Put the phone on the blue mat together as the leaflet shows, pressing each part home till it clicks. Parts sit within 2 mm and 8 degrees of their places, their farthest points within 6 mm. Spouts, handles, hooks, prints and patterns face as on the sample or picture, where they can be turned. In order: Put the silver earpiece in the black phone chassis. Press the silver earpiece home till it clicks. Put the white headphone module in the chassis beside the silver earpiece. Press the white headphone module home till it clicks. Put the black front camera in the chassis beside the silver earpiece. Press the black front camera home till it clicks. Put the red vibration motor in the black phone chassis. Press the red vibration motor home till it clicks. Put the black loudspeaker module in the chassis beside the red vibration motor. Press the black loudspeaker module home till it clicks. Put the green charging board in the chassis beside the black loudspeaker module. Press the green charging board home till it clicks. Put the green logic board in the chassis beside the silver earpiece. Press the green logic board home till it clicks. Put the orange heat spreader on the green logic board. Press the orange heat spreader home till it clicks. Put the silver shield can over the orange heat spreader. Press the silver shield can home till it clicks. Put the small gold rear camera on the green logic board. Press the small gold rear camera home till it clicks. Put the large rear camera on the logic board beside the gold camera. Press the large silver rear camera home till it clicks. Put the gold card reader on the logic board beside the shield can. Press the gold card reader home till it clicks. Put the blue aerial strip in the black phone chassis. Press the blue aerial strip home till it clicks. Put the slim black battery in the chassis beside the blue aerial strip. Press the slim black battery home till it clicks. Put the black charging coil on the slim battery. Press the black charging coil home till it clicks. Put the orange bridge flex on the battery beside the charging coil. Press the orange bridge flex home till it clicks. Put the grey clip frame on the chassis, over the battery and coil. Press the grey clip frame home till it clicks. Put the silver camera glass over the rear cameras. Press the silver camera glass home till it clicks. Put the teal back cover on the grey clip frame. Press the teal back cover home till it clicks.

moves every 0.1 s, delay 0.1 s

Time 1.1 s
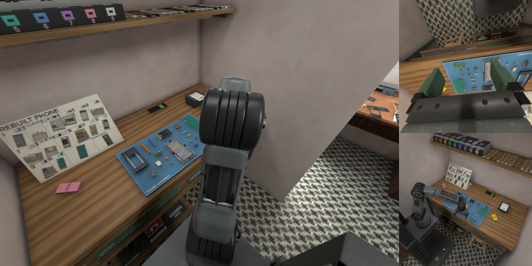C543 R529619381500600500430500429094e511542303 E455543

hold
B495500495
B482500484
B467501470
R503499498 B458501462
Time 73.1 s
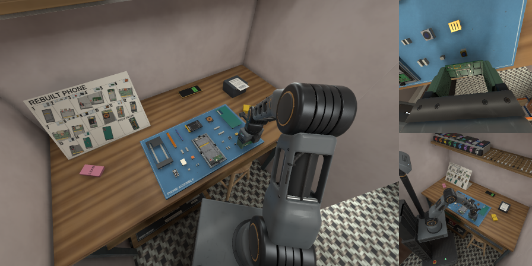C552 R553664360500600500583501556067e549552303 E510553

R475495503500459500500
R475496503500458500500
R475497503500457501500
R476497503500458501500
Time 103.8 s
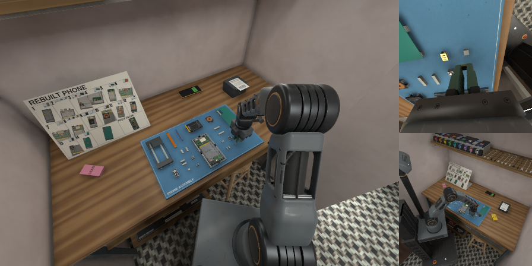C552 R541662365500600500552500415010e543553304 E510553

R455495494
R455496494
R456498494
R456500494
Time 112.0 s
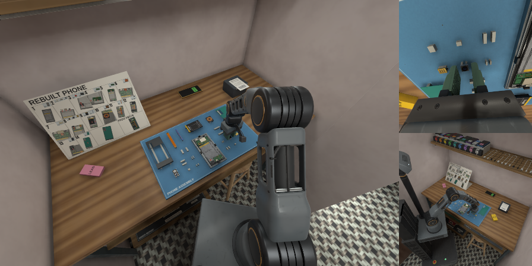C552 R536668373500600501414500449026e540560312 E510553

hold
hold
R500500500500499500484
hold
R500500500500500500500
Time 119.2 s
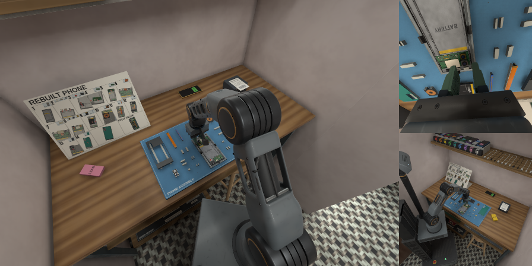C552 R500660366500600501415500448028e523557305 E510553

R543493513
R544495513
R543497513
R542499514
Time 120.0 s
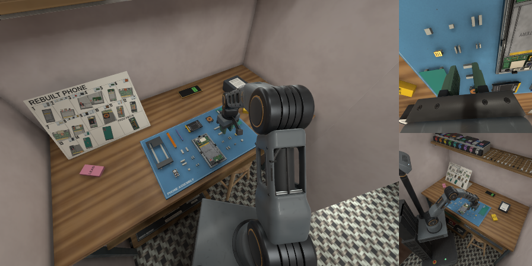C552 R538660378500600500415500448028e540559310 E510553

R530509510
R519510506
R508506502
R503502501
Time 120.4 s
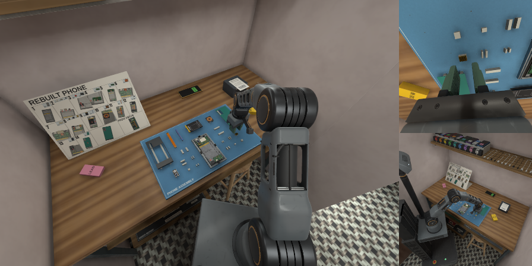C552 R545663380500600500414500448028e545562313 E510553

hold
hold
R499505500
R499509499
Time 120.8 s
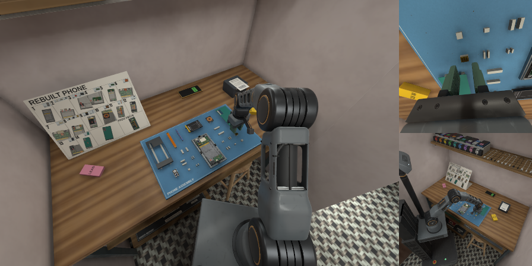C552 R545664381500600501414500448028e545562314 E510553

R500510499
R500509500
R500507500
R500504500
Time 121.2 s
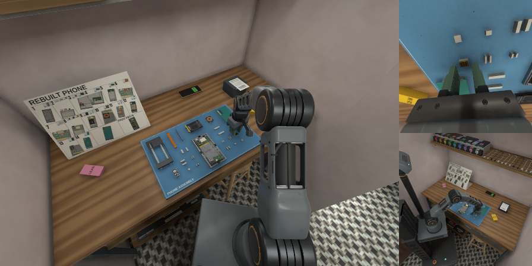C552 R545668380500600500414500448028e545564315 E510553

R500502500
hold
hold
hold
R500499500500500500484
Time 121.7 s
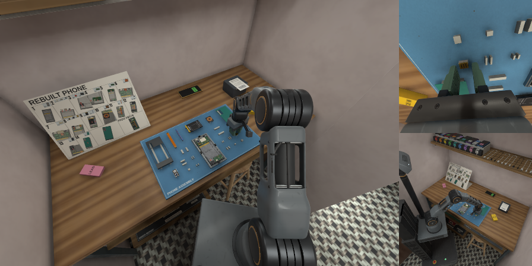C552 R545669380500600500414500448028e545564315 E510553

hold
hold
hold
hold
hold
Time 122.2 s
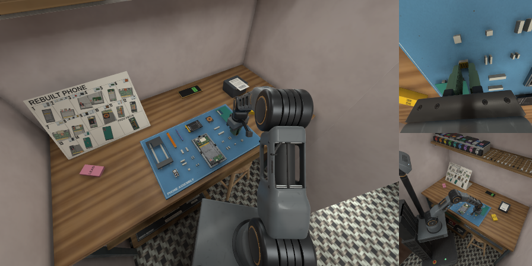C552 R545668380500600500414501448015e545564315 E510553

R500499500
R500494500500500500496
R500490500500501500500
R496489499500506500500
R490491497500513500500
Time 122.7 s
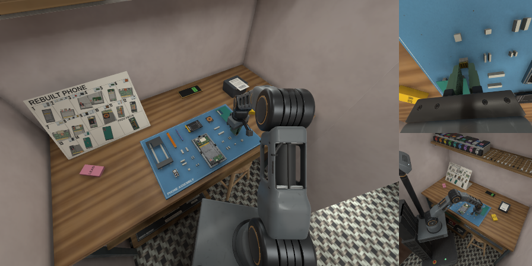C552 R544665380500600501413501451015e544563314 E510553

R482493495500523500500
R476494493499532500500
R472494493499536500500
R472495493500536500500
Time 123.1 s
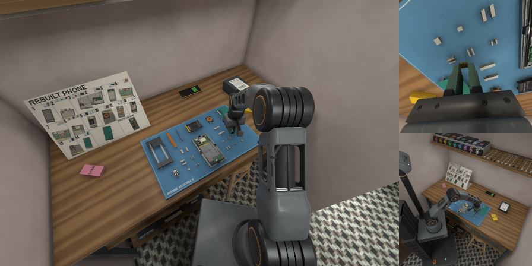C552 R535662378501600500400501492015e540560312 E510553

R472498493500537500500
R473499493500537501500
R473500493500536501500
R472501493500537500500
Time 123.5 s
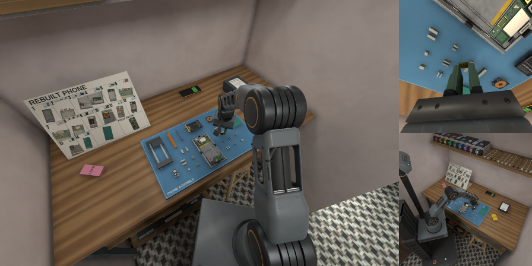C552 R524661375500600500408500539015e534559310 E510553

R472503493500537500500
R473505493500536500500
R480505495500527500500
R488505497500517500500
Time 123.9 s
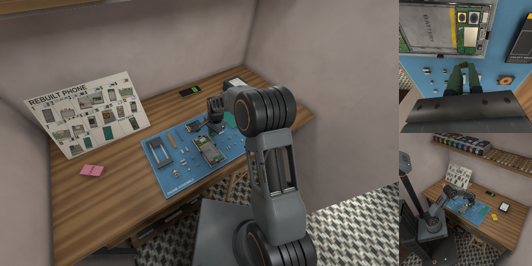C552 R512663372500600499442501582015e529560309 E510553

R495503498500508500500
R498501499
hold
hold
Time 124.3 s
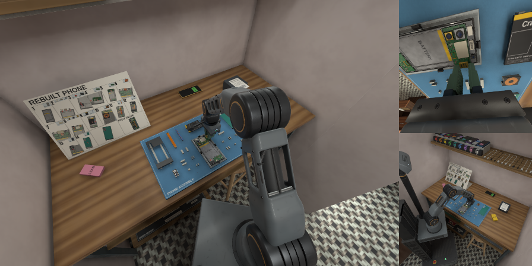C552 R510664372500600499448501586015e528560309 E510553

R501504500
R501507500
R500507500
R500505500
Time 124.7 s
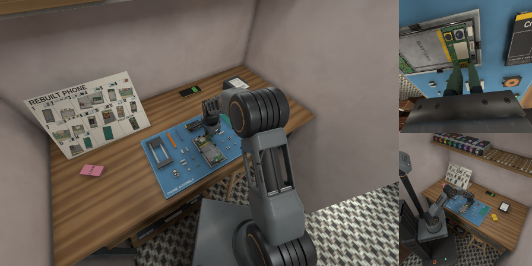C552 R510666371500600499448501586015e528561310 E510553

R500503500
R500502500
hold
hold
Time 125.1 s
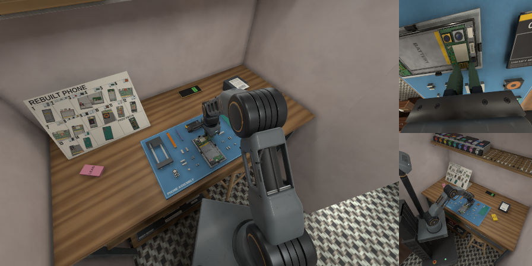C552 R510667372500600499448501586015e528561311 E510553

R500500500500500500510
R500500500500500500505
hold
hold
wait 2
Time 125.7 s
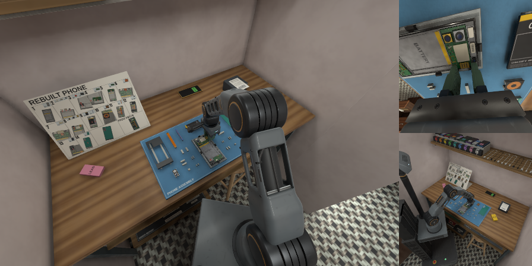C552 R510667371500600499448501586022e528561311 E510553

hold
hold
R500498500
R501496500
R501495498
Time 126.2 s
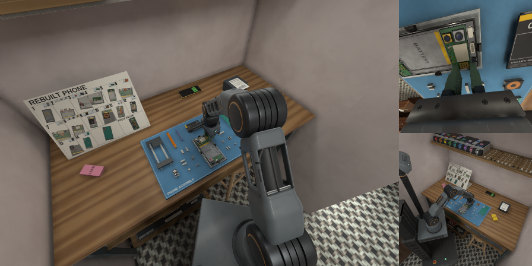C552 R510666372500600499448501586020e528561310 E510553

R502496495
R503499493
R504501492
R503502493
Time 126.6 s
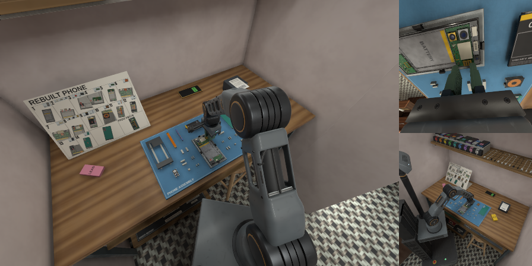C552 R511666369500600499448501586020e529559309 E510553

R501502497
R500504500
R500505500
R500505500
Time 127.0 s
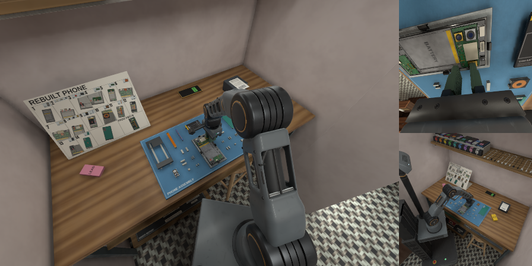C552 R512667368500600500448500586020e529559309 E510553

R500507499500500500500
R501509499
R500510499
R500512499
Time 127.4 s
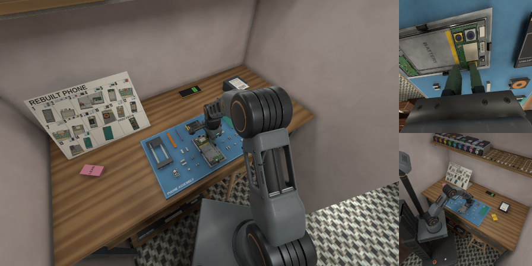C552 R512667369499600501448499586020e529559310 E510553

R501515499
R501516499
hold
R501511499
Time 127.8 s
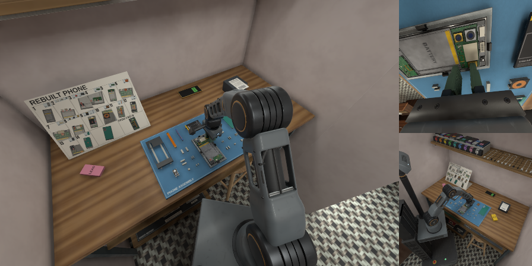C552 R512667369498600501448498585020e529559310 E510553

R500504500
R500500500
R500500500
hold
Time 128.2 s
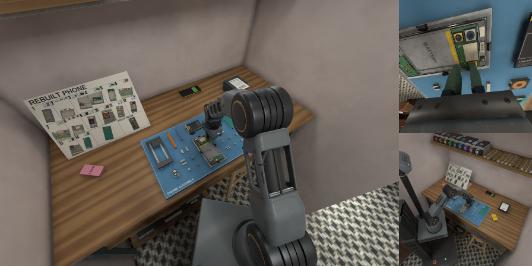C552 R512667368499600500448500586020e529559309 E510553

hold
R500495500500500500497
R499490500500499500500
R495487501500494500500
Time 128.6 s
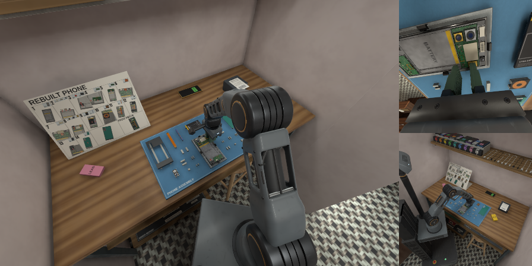C552 R512665368500600500448500585020e529558308 E510553

R489488501500487500500
R480489502500477500500
R473490503500468500500
R469493504500465500500
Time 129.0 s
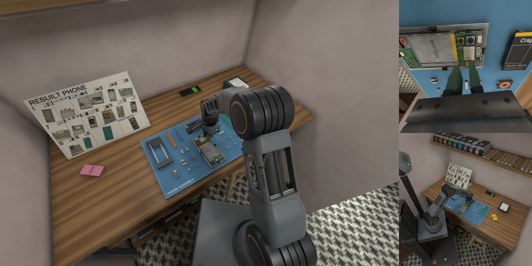C552 R505660369500600500428500569017e526558306 E510553

R468495504500464500500
R468497503500464500500
R468499503500463500500
R469502503500464500500
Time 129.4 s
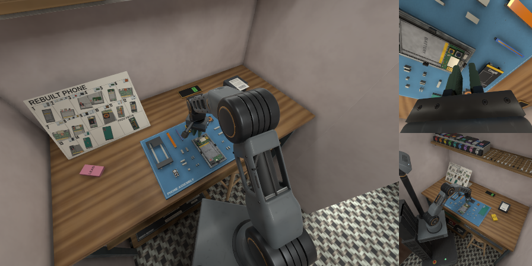C552 R490658370500600500401500515017e520561307 E510553

R469504503500464500500
R469506503500463501500
R470507503500465501500
R477509502500474500500
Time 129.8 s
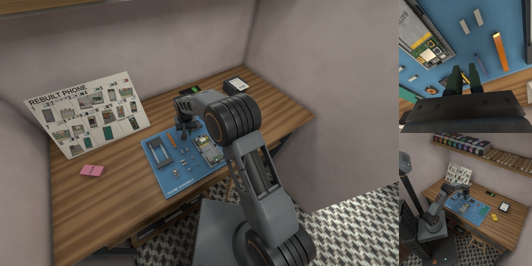C552 R478660371500600500405500468017e513567309 E510553

R486510502500484500500
R494506501500492500500
hold
hold
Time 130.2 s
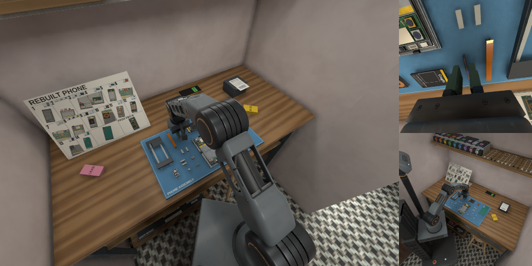C552 R472663372500600500415500448017e510570310 E510553

hold
R501505500
R501509500
R500511500
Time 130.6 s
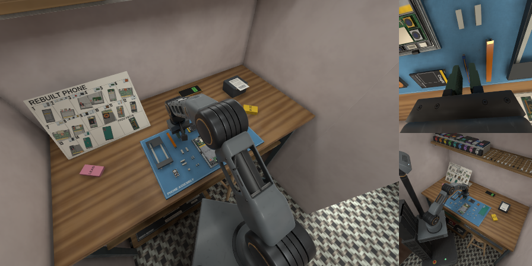C552 R473666372500600500414500448017e510571311 E510553

R500509500
R500507500
R500505500
R500502500
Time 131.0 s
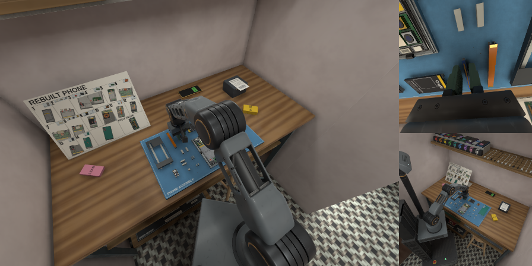C552 R473668372500600500414500448017e510572312 E510553

R500500500501500501500
hold
hold
R500500500500500500489
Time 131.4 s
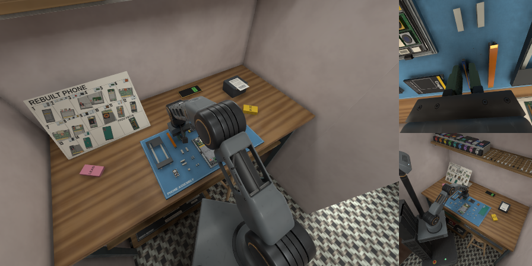C552 R473668372499600501414500448017e510572311 E510553

hold
hold
hold
hold
hold
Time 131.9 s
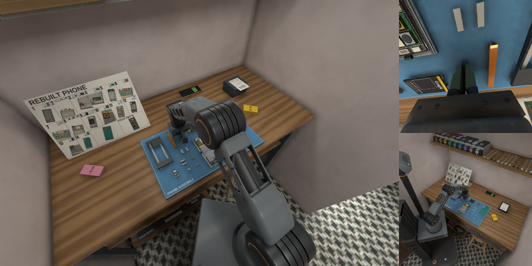C552 R473668372499600501414500448005e510572311 E510553

R500499500500500500497
R500494500
R502490499
R508489496500500500506
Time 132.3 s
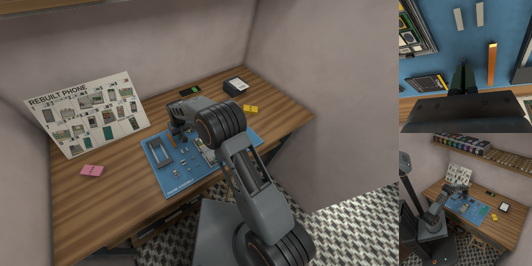C552 R473666372499600501414500448005e510571311 E510553

R516489493
R528491488
R539492483
R545494480499500499500
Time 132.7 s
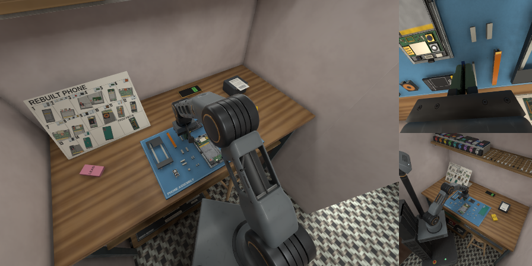C552 R484662367499600501414500448005e517562307 E510553

R545496480
R544499480
R545501480
R545503480
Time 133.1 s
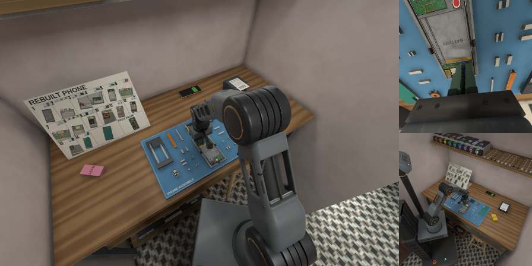C552 R504662358500600500414500448005e526553301 E510553

R543505481
R532507486
R519507492
R509505496
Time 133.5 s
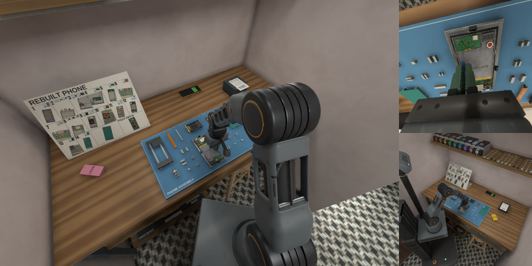C552 R518665352500600500414500448005e532550299 E510553

hold
hold
hold
R500504501
R500507501
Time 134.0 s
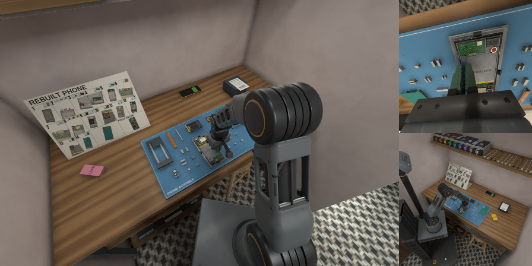C552 R518666352500600500414500448005e532550300 E510553

R500507501
R500504500
R500503500
R500503500
